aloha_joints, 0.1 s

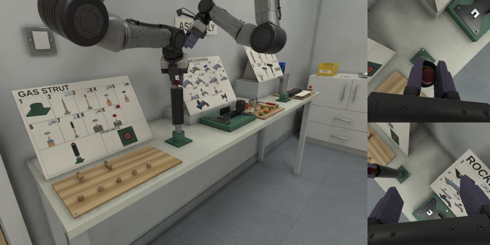R joints -19 -8 6 140 24 -100 129, 304 -165 1169, 37 44 -82, 76 -65 0, 94. L joints 17 35 -87 122 4 -61 -151, 211 25 1039, 25 -45 -86, -88 -48 0, 21. Torso joints 679. Base. Camera -330 670 1168, 59 -73 -34, -79 -62 -3
[0.298, 0.616, -1.512, 2.135, 0.074, -1.057, -2.627, 0.23, -0.335, -0.142, 0.103, 2.441, 0.418, -1.738, 2.257, 1.00, 0.679, 0.000, 0.000, 0.000]

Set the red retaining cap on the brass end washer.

[0.300, 0.608, -1.513, 2.117, 0.076, -1.046, -2.628, 0.14, -0.335, -0.142, 0.103, 2.441, 0.418, -1.738, 2.257, 1.00, 0.679, 0.000, 0.000, 0.000]
